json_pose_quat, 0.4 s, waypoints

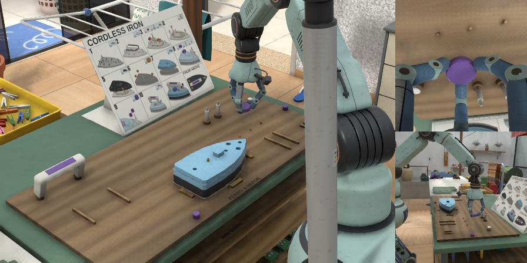R 475 -296 74, 0 -1 -100, 65 76 0, 36, tips 0 -25 146, 23 14 146, -22 13 146. Base. Camera -476 990 912, 57 -65 -50, -75 -66 0
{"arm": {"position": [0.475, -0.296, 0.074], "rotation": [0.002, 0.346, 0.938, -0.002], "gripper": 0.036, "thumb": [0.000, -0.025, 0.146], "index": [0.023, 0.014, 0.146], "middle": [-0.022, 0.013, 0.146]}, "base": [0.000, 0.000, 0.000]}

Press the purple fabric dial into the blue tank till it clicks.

{"arm": {"position": [0.425, -0.168, 0.131], "rotation": [0.000, 0.346, 0.938, -0.002], "gripper": 0.021, "thumb": [0.000, -0.017, 0.144], "index": [0.012, 0.007, 0.142], "middle": [-0.012, 0.006, 0.142]}}
